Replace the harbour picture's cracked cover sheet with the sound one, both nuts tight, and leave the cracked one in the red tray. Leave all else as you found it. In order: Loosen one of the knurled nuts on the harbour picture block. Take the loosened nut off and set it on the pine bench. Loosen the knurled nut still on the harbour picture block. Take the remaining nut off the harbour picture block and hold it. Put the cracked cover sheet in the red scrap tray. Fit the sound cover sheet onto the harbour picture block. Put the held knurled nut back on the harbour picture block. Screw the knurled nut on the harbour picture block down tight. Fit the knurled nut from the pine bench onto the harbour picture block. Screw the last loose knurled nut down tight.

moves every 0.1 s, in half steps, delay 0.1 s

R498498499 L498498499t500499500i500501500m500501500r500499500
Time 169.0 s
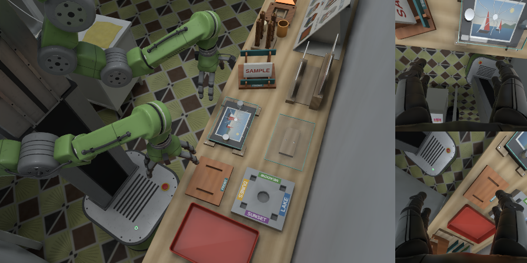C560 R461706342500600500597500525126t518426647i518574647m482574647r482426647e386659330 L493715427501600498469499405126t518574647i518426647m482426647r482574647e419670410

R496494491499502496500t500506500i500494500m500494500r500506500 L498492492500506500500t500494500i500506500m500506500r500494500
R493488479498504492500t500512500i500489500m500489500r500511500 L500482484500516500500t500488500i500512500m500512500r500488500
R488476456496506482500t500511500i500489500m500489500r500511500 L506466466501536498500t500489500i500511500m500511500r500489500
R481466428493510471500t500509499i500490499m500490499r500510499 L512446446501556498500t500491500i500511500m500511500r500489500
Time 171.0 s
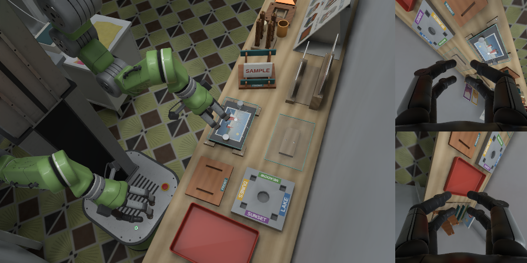C560 R446694303556582486583444506031t518475647i518522646m482522646r482478646e343671330 L499684367553585497464526590018t518521645i518487643m482487643r482513643e417677406

L496500501509512488500
L496500501503504495500
R498498500
hold
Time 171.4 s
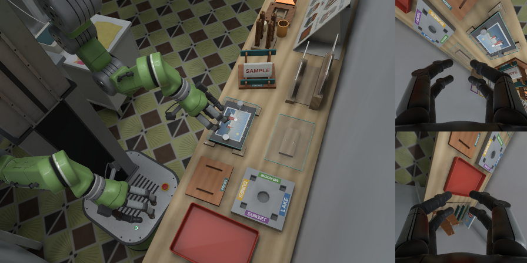C560 R446694303556582486583444506032t518476647i518524647m482524647r482476647e342671330 L498684367557582497470524592032t518524647i518477646m482477646r482524646e414678408

hold
B501503501
B502510503
B505521507
B507532511
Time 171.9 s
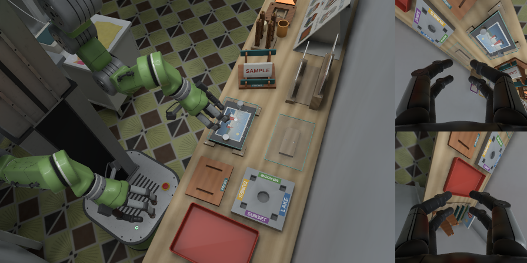C560 R448694304556582487583444507032t518476647i518524647m482524647r482476647e346671333 L500684369558582498470524592032t518524647i518476647m482476647r482524647e417678411

B509542514
B511550516
B512556518
B513560520
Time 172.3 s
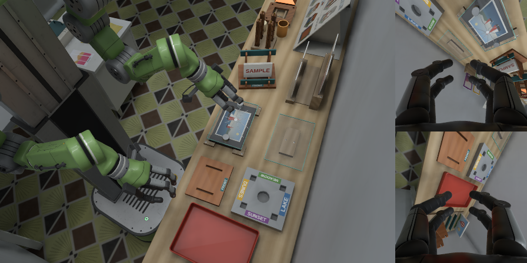C560 R465694322557582489582444511032t518476647i518524647m482524647r482476647e363671346 L514684389557582500466524591032t518524647i518476647m482476647r482524647e430678428

L498498500 B513563521
B513564521
B513563521
B513559520
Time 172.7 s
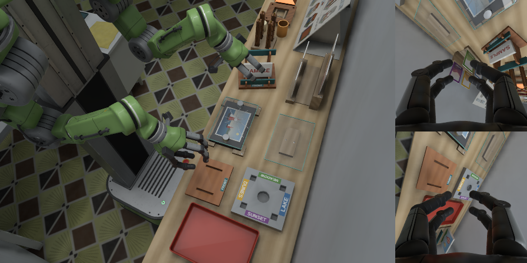C560 R487694347557582492582445515032t518476647i518524647m482524647r482476647e383671366 L532684417557582503460524588032t518524647i518476647m482476647r482524647e446678451

B512554518
B510548516
B508540513
B507530510
